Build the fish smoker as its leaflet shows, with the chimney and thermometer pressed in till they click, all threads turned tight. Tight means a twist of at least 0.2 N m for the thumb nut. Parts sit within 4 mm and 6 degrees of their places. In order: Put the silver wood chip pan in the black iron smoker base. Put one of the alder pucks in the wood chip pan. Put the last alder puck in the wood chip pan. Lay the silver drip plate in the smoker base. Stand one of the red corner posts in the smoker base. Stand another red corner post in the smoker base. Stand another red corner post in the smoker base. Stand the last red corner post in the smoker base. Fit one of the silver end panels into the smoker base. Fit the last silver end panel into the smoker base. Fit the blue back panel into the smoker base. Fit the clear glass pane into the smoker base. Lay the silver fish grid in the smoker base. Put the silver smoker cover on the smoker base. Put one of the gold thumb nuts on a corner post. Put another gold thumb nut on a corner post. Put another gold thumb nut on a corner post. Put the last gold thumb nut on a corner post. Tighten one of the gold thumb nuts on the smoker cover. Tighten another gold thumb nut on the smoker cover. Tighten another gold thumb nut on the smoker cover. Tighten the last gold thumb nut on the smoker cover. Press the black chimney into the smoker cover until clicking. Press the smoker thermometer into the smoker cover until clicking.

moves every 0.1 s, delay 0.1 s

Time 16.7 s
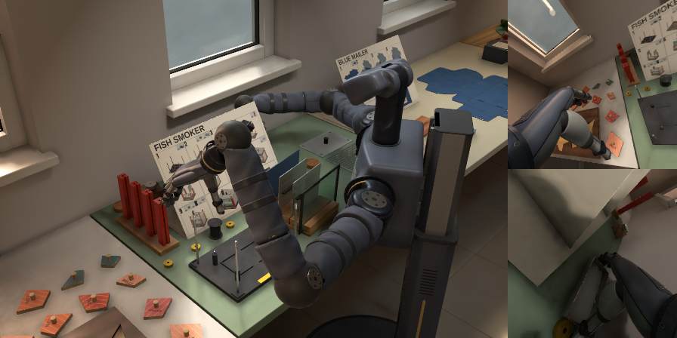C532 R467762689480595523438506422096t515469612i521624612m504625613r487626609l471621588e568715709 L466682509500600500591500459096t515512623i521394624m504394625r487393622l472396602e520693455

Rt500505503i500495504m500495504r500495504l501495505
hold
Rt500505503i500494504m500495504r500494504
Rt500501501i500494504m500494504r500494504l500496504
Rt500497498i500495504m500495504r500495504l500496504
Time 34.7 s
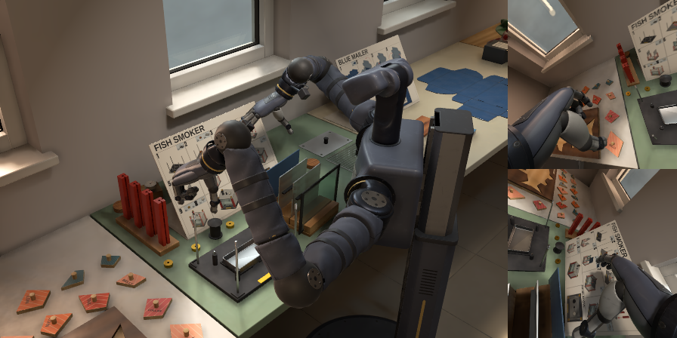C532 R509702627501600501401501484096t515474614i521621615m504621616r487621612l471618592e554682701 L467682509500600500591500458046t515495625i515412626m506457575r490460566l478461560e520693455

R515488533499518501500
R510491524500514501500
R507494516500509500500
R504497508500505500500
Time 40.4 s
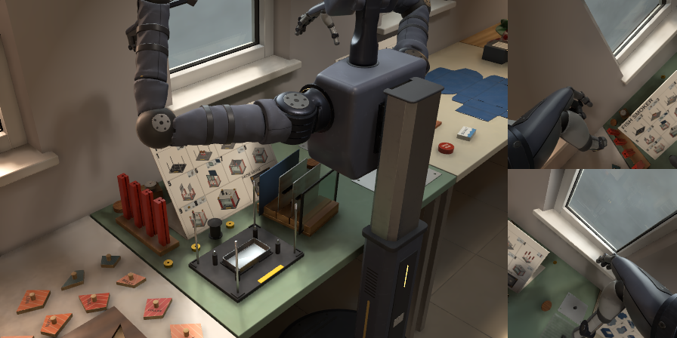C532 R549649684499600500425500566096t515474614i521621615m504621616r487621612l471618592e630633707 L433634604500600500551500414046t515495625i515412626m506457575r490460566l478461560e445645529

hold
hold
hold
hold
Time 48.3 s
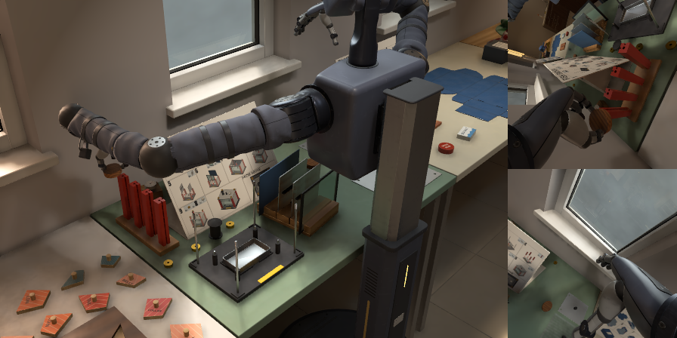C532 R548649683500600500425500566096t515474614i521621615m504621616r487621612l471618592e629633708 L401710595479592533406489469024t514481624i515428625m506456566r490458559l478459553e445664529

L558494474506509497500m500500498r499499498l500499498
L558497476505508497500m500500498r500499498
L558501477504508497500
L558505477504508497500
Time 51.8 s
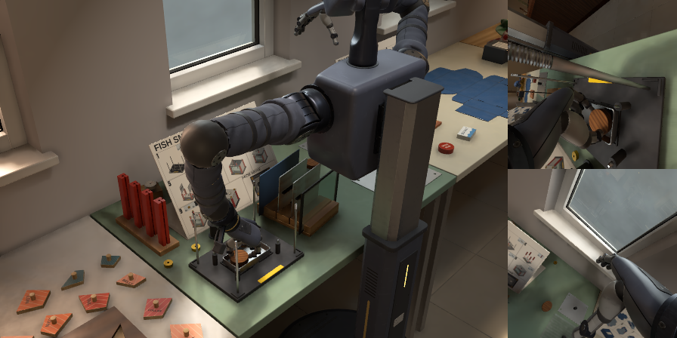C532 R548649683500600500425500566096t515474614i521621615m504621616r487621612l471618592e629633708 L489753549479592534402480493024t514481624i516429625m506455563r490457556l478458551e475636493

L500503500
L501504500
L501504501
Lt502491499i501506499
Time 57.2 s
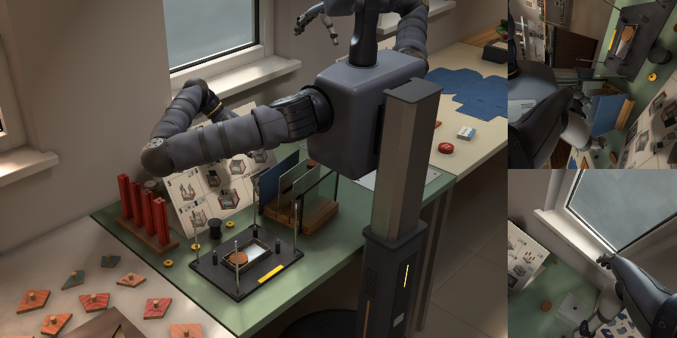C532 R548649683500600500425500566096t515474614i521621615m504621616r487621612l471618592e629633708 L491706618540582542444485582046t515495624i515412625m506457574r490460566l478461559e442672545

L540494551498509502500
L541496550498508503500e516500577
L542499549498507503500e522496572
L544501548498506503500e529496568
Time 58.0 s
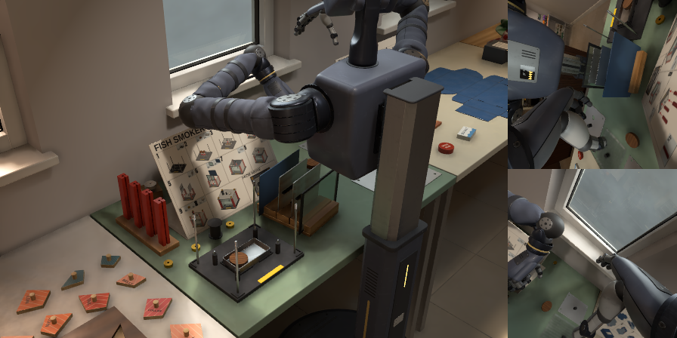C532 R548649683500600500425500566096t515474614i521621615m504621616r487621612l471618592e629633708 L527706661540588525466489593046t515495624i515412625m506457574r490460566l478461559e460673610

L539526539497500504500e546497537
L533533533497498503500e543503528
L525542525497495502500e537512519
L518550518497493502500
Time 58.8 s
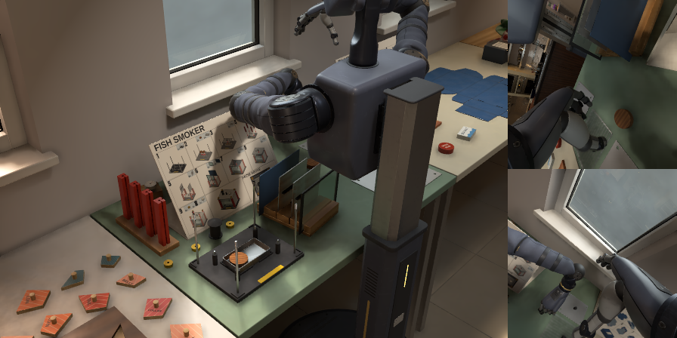C532 R548649683500600500425500566096t515474614i521621615m504621616r487621612l471618592e629633708 L550739683530594517457498590046t515495624i515412625m506457574r490460566l478461559e493683630

L499529498499495500500e504511497
L499519498499497500500
L499510499
hold
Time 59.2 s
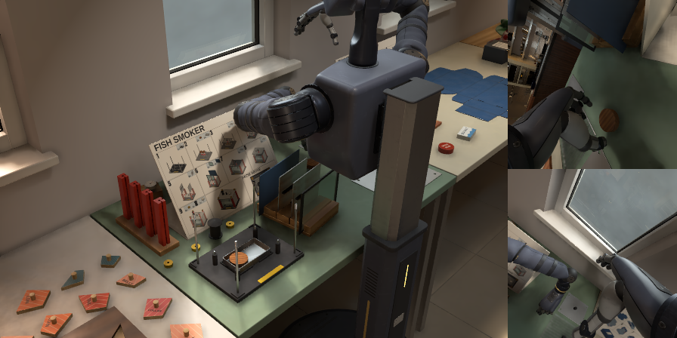C532 R548649683500600500425500566096t515474614i521621615m504621616r487621612l471618592e629633708 L550752682529594517450500587046t515495624i515412625m506457574r490460566l478461559e495688628

L500500500
hold
hold
L500507500i500501500
L499514500500499499500t500495500i500506500
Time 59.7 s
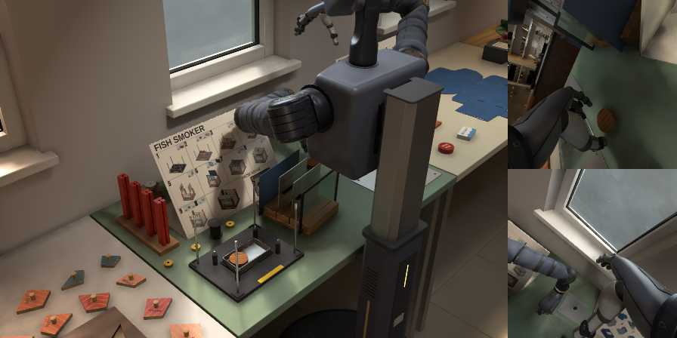C532 R548649683500600500425500566096t515474614i521621615m504621616r487621612l471618592e629633708 L550753682529594517450500586046t515495624i515412625m506457574r490460566l478461559e495689628

L500516500t500497500i500504500
L500513500t500497500i500503500
L500507500t501493500i501507500m500500498r500500498l501500499
Lt500499500i500502500m500499500r499500500l501500500
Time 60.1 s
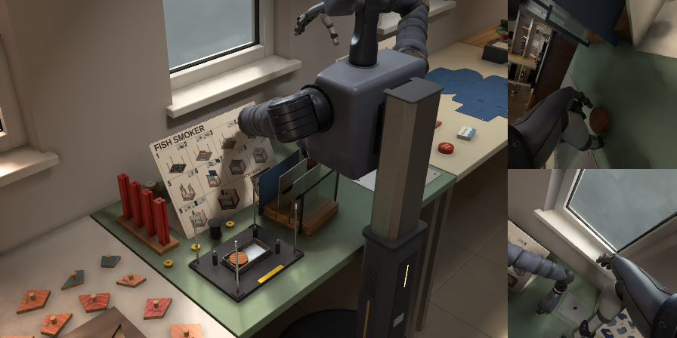C532 R548649683500600500425500566096t515474614i521621615m504621616r487621612l471618592e629633708 L549759682530594517449500586040t515491625i515416625m506457574r490460566l478461559e498692628

Li500498500r500500501
Ll500500501
Lt500497500i500505500m500500501
Li500505500
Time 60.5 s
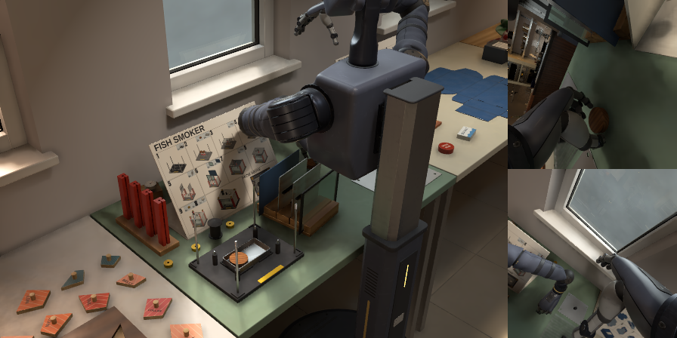C532 R548649683500600500425500566096t515474614i521621615m504621616r487621612l471618592e629633708 L550760682530594517449500586039t515490625i515416625m506456574r490460566l479461559e498692628

Lt500495500i500505500
Lt500496500i500505500
Lt500496500i500505500
Lt500500499i500501500
Lt501495499i501504499m500500499r500500499l500500499
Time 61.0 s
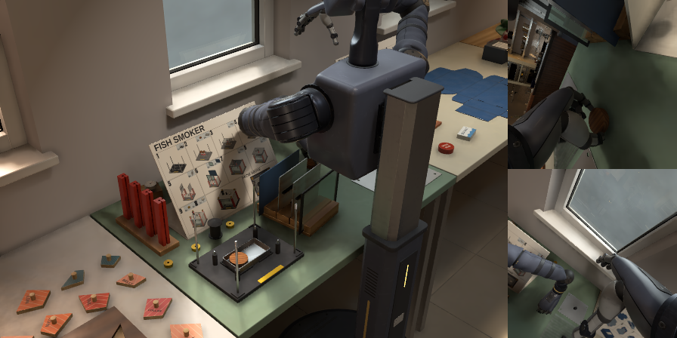C532 R548649683500600500425500566096t515474614i521621615m504621616r487621612l471618592e629633708 L550760682530594517449500586032t515486625i515423625m506456574r490460566l479461560e498692628

Lt501491499i501509499m500500497r500500497l500500497
Lt501490499l501500497
Lt501489499i501510499m500500497r500500497
Lt500489499i501511499m500500497r500500497l501499498
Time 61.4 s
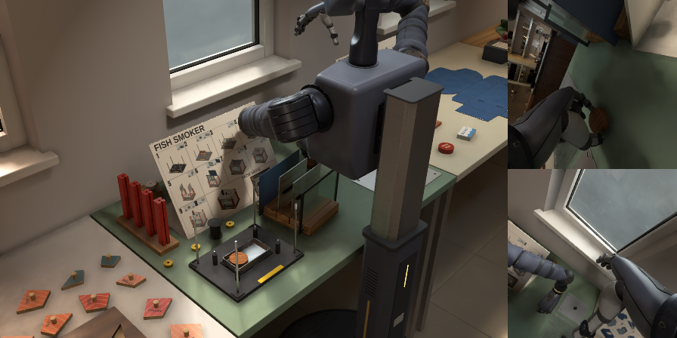C532 R548649683500600500425500566096t515474614i521621615m504621616r487621612l471618592e629633708 L549760682530594517449500586030t515485624i515424625m506456571r491460563l479461557e498692628

Lm500500497l500500498
Lm500500497r499500497l500500498
L500499500m500500497r499500497l500500498
L500490500
L500478499t501489499m500500497r500499497l500499498
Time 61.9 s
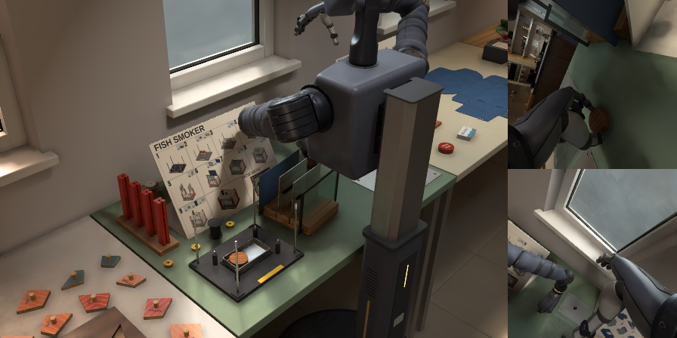C532 R548649683500600500425500566096t515474614i521621615m504621616r487621612l471618592e629633708 L550759682530594517449500586030t515485624i515424626m506456567r490460560l479460554e498692628

L501465498500501500500
L501457495500503500500e483481503
L502453489500505500500m500499498r500499499l500499499e481478502
L501452482499507500500e480480499
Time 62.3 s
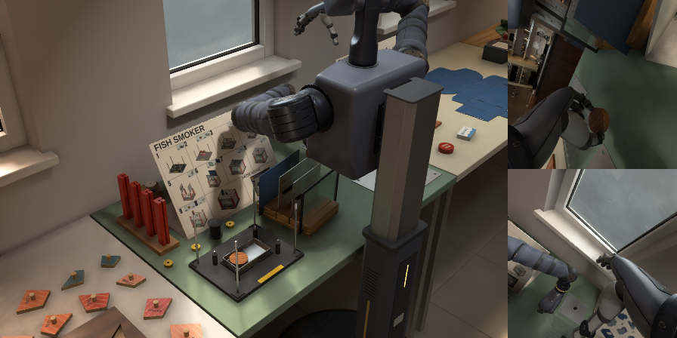C532 R548649683500600500425500566096t515474614i521621615m504621616r487621612l471618592e629633708 L550746681530594517451500587030t515485624i515424626m506456564r490459557l478459552e492687628

L499453475499509499500e479483496
L494456469500511499500r500499499l500500499e474477494
L484461464500510499500e466474488
L475466459500508499500e461479480
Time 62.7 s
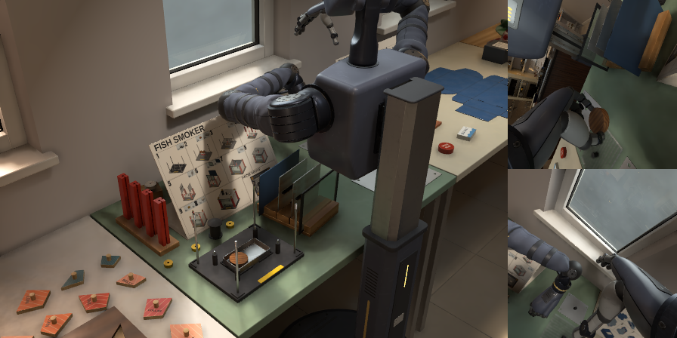C532 R548649683499600500425500566096t515474614i521621615m504621616r487621612l471618592e629633708 L550725671532594513462500593030t515485624i515424626m506455563r490458557l478458551e482677627

L466471458500506498500e458487471
L459476458500504498500e457491464
L454482459e458494458
L451486460500500499500e460494452
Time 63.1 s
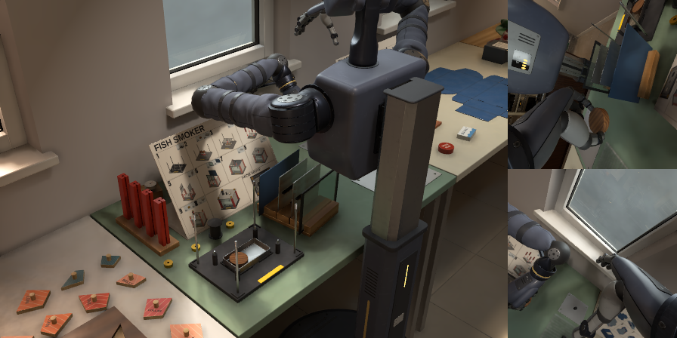C532 R548649683500600500425500566096t515474614i521621615m504621616r487621612l471618592e629633708 L536712653535593512471499596030t515485624i515424626m506455563r490458556l478459551e464670614

L450490461501499499500e464495448
L450493460e468496444
L450496459500498499500e473497440
L451498459500498499500e478496438
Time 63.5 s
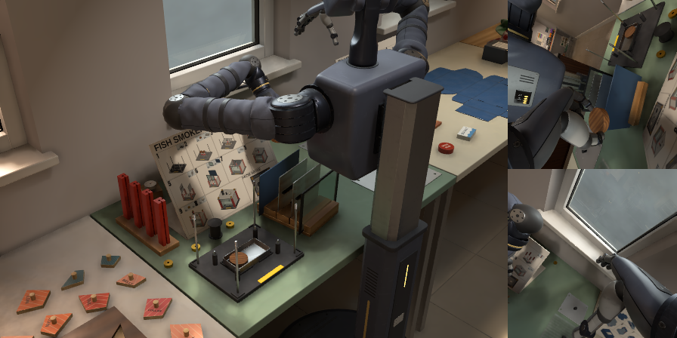C532 R548649683500600500425500566096t515474614i521621615m504621616r487621612l471618592e629633708 L515707635536592514470497595030t515485624i515424626m506455563r490458556l478459551e448668592

L453502457500499500500e484497437
L456505454500500500500e490497437
L460509451500501500500e495496435
L466513448500503500500
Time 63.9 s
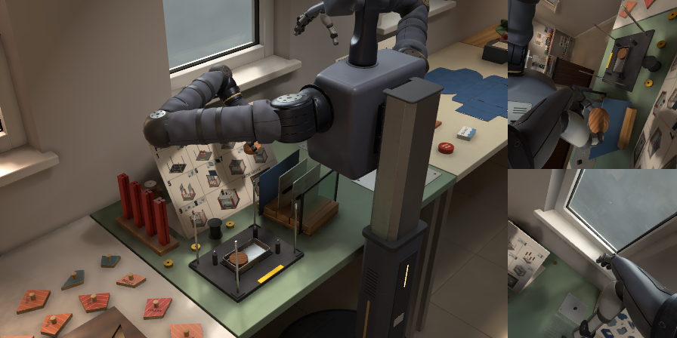C532 R548649683500600500425500566096t515474614i521621615m504621616r487621612l471618592e629633708 L495707616536592516468496595030t515485624i515424626m506455563r490458556l478459551e440666564

L477519447499505501500
L487523446498507501500
L497527447498509501500
L506530448498510502500
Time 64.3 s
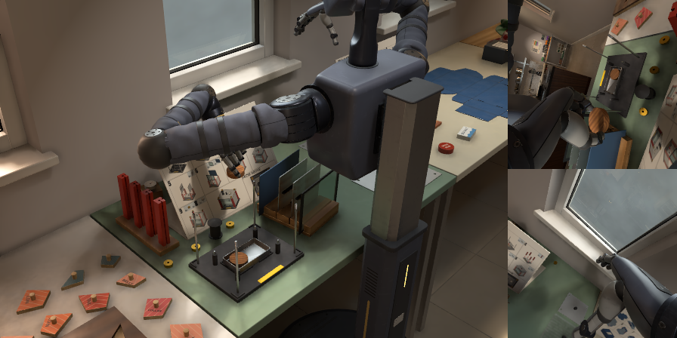C532 R548649683500600500425500566096t515474614i521621615m504621616r487621612l471618592e629633708 L484715593537592513475496597030t515485624i515424626m506455563r490458556l478459551e442666538

L514533450498511502500
L518535453498512502500
L520536460498511502500
L520535467498509502500
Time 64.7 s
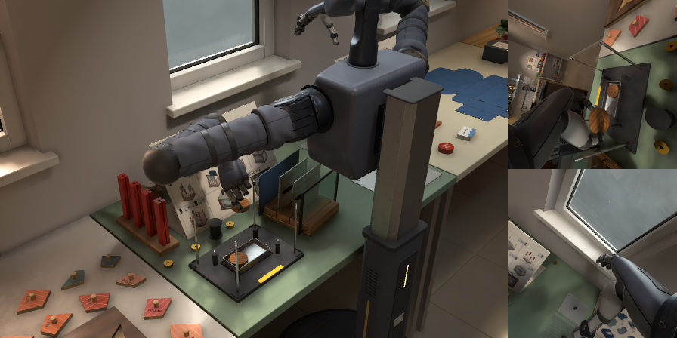C532 R548649683500600500425500566096t515474614i521621615m504621616r487621612l471618592e629633708 L489729571536593505491498600030t515485624i515424626m506455563r490458556l478459551e448666523

L516532476499507501500
L512528483499505501500
L507521490499503501500
L503515496
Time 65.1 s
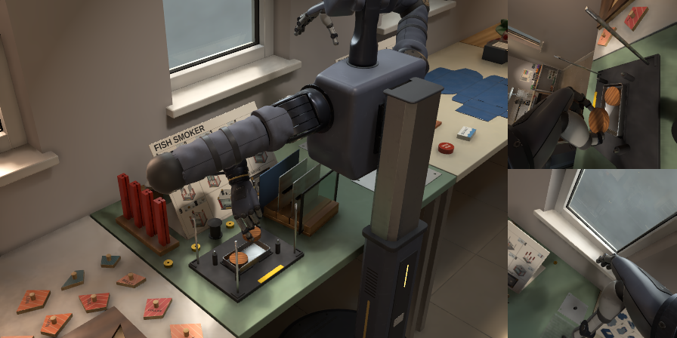C532 R548649683500600500425500566096t515474614i521621615m504621616r487621612l471618592e629633708 L496743560534594500503500600030t515485624i515424626m506455563r490458556l478459551e450671521

L501508499500501500500
hold
L500500500
hold
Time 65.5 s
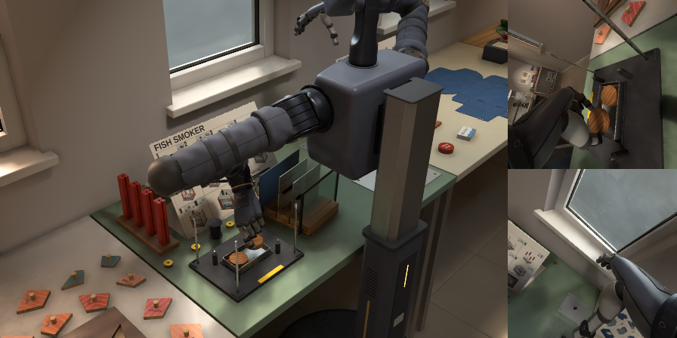C532 R548649683500600500425500566096t515474614i521621615m504621616r487621612l471618592e629633708 L497748558534594499504500600030t515485624i515424626m506455563r490458556l478459551e450673522

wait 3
L500505499e498498503
L500511498e499502503
L499512498e500504502
L500510499
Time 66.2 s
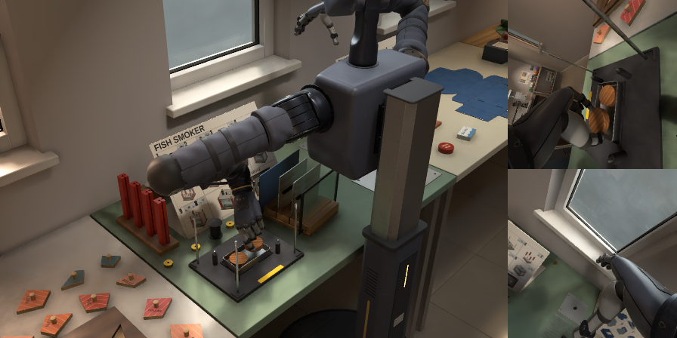C532 R548649683500600500425500566096t515474614i521621615m504621616r487621612l471618592e629633708 L497750558534594499504500600030t515485624i515424626m506455563r490458556l478459551e449673523

L500506500
hold
hold
hold
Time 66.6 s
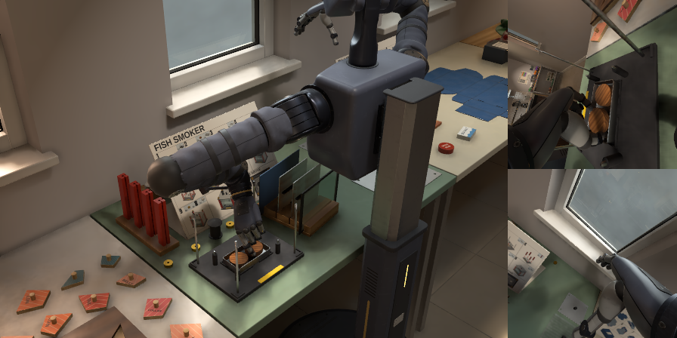C532 R548649683500600500425500566096t515474614i521621615m504621616r487621612l471618592e629633708 L497753558534594499504500600030t515485624i515424626m506455563r490458556l478459551e449674523

L500500500
L500502500
L500504500
L501504500
L501503500
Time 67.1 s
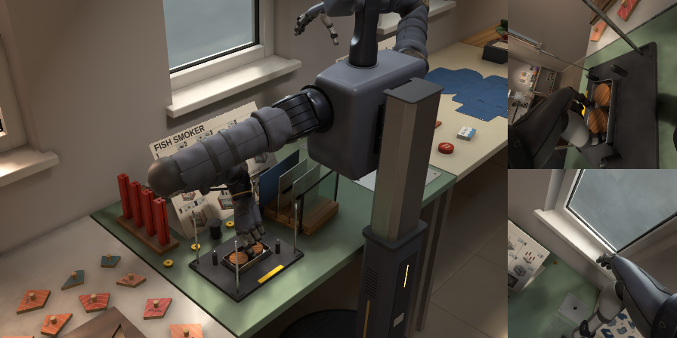C532 R548649683500600500425500566096t515474614i521621615m504621616r487621612l471618592e629633708 L497754558534594499504500600030t515485624i515424626m506455563r490458556l478459551e449674524

hold
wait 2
Lt501495500i500506499
Lt499500500i500501500
Lt500501500i500498500
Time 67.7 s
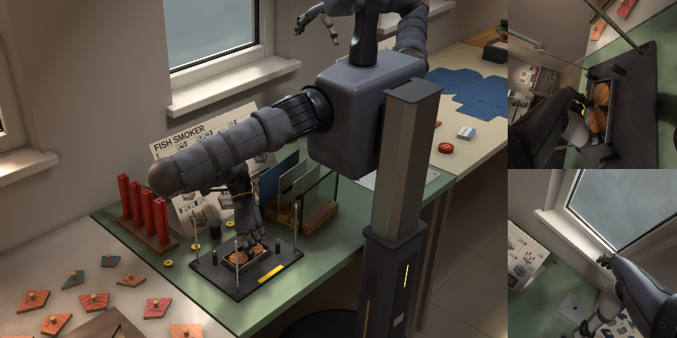C532 R548649683500600500425500566096t515474614i521621615m504621616r487621612l471618592e629633708 L497755558534594499504500600031t515485624i515424626m506455563r490458556l478459551e449675524

Lt500502500i501497500
Lt500502500i500498500
L500500500
L500499500
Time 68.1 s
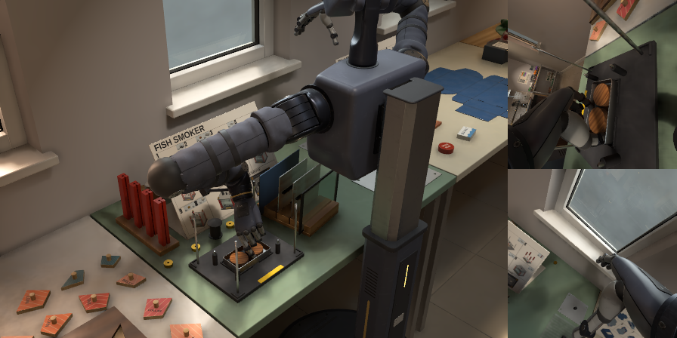C532 R548649683500600500425500566096t515474614i521621615m504621616r487621612l471618592e629633708 L497755558534594499504500600033t516486624i516422626m506455563r490458556l478459551e449675524

L500498500t500502500i500499500
L500496500
L500495500t499502500
L500494500t500501500
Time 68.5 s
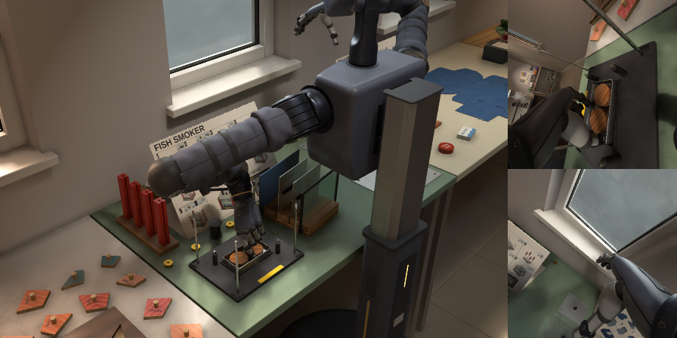C532 R548649683500600500425500566096t515474614i521621615m504621616r487621612l471618592e629633708 L497754558534594499504500600035t516487624i515421626m506455563r490458556l478459551e449674524

L500492500t500498500i500499500m500501505r500502503l500501501
L500491500t500498500m500502507r500502506l501502505
L500492500m500502508r500501505l501501504
L500495500m500500506r500500503l501501503
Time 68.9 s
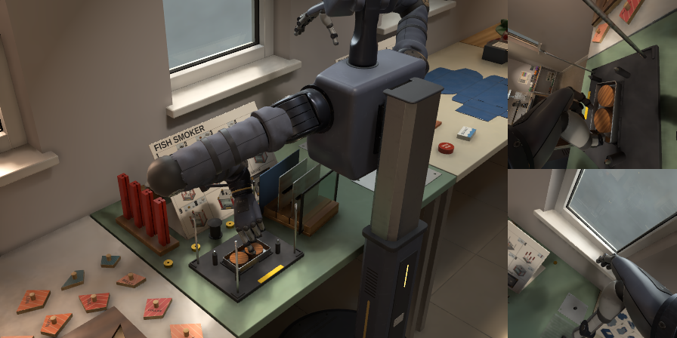C532 R548649683500600500425500566096t515474614i521621615m504621616r487621612l471618592e629633708 L497750558534594499504500600034t515487624i515420626m506456567r490459559l478460552e449673523

Li500501500m500499504r500500502l500500502
Lr500500502
Lr500500502l500500502
Lm500500501r500500502
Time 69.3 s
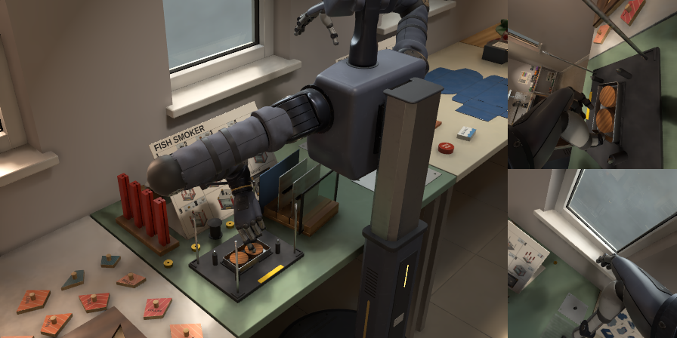C532 R548649683500600500425500566096t515474614i521621615m504621616r487621612l471618592e629633708 L497749558534594499504500600033t515487625i515421626m506456573r490459563l478461557e449672522

Lr500500502l500500502
Lr500500502
Ll500500502
Ll501500501
L501502500
L501506499
L500509499
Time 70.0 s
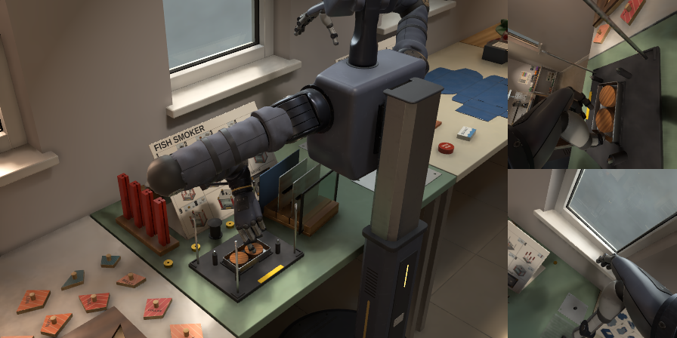C532 R548649683500600500425500566096t515474614i521621615m504621616r487621612l471618592e629633708 L497750558534594499504500600033t515487624i515421626m506456574r490459566l479461559e449673523

L500510500
L500507500
L500503500
hold
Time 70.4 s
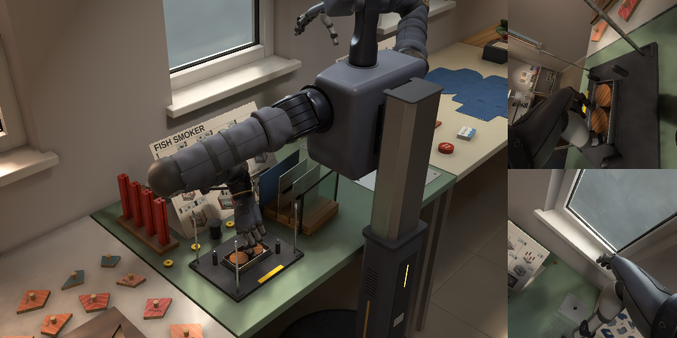C532 R548649683500600500425500566096t515474614i521621615m504621616r487621612l471618592e629633708 L497753558534594499504500600033t515487624i515421626m506456574r490459566l479460559e449674523

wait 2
L500501500i500499500
L500503500
L500504499
L500504499
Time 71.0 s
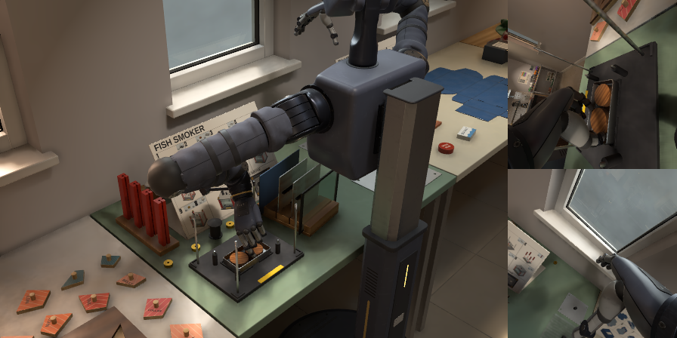C532 R548649683500600500425500566096t515474614i521621615m504621616r487621612l471618592e629633708 L497754558534594499504500600033t515487624i515421626m506456574r490459566l479460559e449675524

hold
L500501500
Lt500499500
Li499498499
Lt500496500i499504500
Lt500495500
